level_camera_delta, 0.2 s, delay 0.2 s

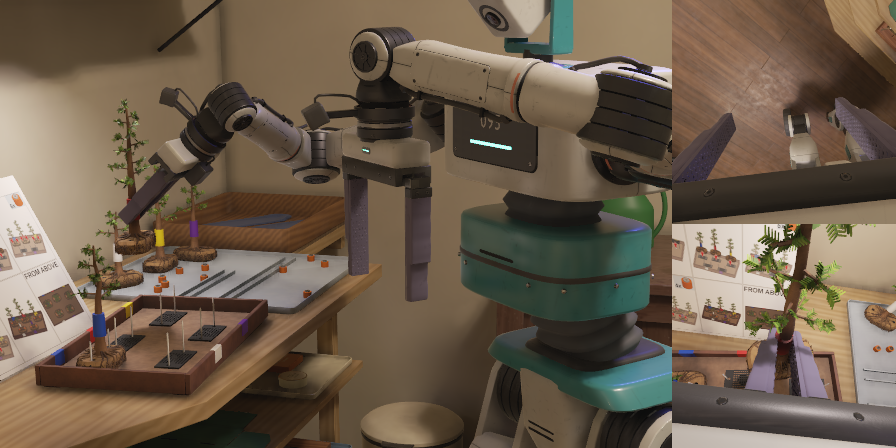R -341 346 1801, -69 68 24, 34 1 94, 15. L 52 328 1277, 0 100 0, -45 0 89, 128. Base. Camera 559, 0 20 98, 100 2 0

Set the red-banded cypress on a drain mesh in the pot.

R495519434501522500496 L500500500500500500500 B500500500
